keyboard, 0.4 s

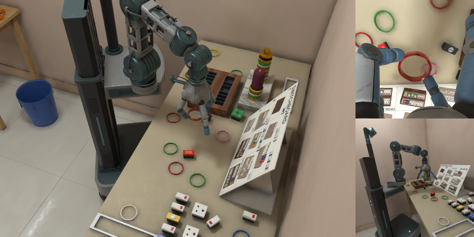R 66 977 919, 0 100 0, 94 0 35, 55, tips 0 -37 157, 108 0 150, 0 37 157, -108 0 150. Base. Camera 1134, 0 74 67, 100 0 0

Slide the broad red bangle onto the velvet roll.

> d72 r32 w57 q3 x14
